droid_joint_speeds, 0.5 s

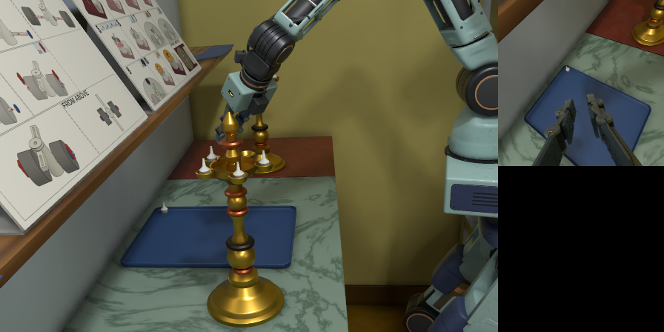R joints -12 22 22 108 -62 49 104, 576 132 275, 54 -33 -77, -53 -85 -1, 22. Torso joints 364. Base. Camera 110 1185 630, 34 -87 -36, -94 -34 -7

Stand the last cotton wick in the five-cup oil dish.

[0.25, 0.27, -0.24, -0.01, -0.65, -0.61, 0.04, 0.84, 0.000, 0.000, 0.000, 0.000]
